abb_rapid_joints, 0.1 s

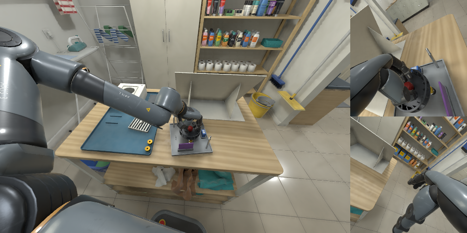R joints 7 81 52 104 -94 112 -172, 380 -419 372, 1 0 -100, 100 0 1, 96, tips 17 -13 122, 29 106 123, 6 107 125, -18 107 121. L joints 107 70 -116 134 55 -29 59, 482 33 83, 0 -1 -100, -67 74 0, 30, tips 17 -23 123, 25 -67 124, 6 -70 125, -13 -42 61. Torso joints 595. Base. Head 15 45. Camera 129 20 512, 68 18 -71, 25 -97 0
T_ROB_R: MoveAbsJ [6.7,80.8,51.7,103.5,-94.2,111.6,-172.2], vmax, fine, tool0;
T_ROB_R: g_MoveTo 96.0;
T_ROB_R: Set_thumb [16.9,-12.7,121.9];
T_ROB_R: Set_index [29.1,106.0,123.5];
T_ROB_R: Set_middle [5.6,107.0,124.6];
T_ROB_R: Set_ring [-18.0,106.8,121.1];
T_ROB_L: MoveAbsJ [106.9,69.7,-116.2,133.9,54.5,-28.8,59.0], vmax, fine, tool0;
T_ROB_L: g_MoveTo 29.7;
T_ROB_L: Set_thumb [17.3,-22.6,123.5];
T_ROB_L: Set_index [25.4,-67.4,124.1];
T_ROB_L: Set_middle [5.6,-70.2,124.8];
T_ROB_L: Set_ring [-13.3,-41.5,61.1];
Set_torso [595.0];
Set_base [0.0,0.0,0.0];
Set_head [14.6,45.2];

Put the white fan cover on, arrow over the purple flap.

T_ROB_R: Set_thumb [16.8,-12.7,121.9];
T_ROB_R: Set_index [29.1,105.9,123.5];
T_ROB_L: g_MoveTo 31.2;
T_ROB_L: Set_thumb [16.3,-22.5,123.4];
T_ROB_L: Set_index [25.4,-70.4,125.1];
T_ROB_L: Set_middle [5.6,-70.6,124.9];
T_ROB_L: Set_ring [-13.3,-40.5,66.2];
Set_base [0.0,-0.1,0.0];
